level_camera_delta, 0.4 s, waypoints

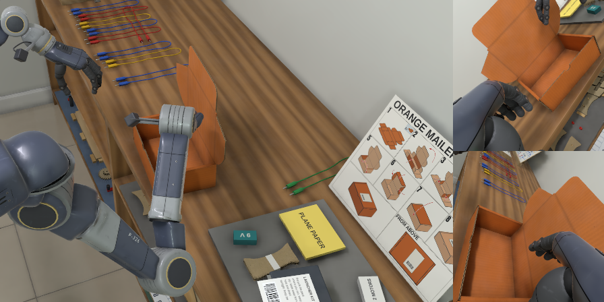R -75 949 1126, 1 98 19, 6 -19 98, 96, tips 15 -12 123, 21 106 124, 4 106 125, -13 107 122, -28 104 103. L -347 943 1322, 14 99 0, -99 14 -1, 57, tips 15 -10 124, 21 -83 125, 4 -82 125, -12 -84 122, -27 -85 109. Base. Camera 1925, 3 65 76, 100 -4 0

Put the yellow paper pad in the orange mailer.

R564525444492549505500t500500500i500500500l500501500 L500500500500500500501t500500500i500500500m500500500r500500500l500500500 B500500500
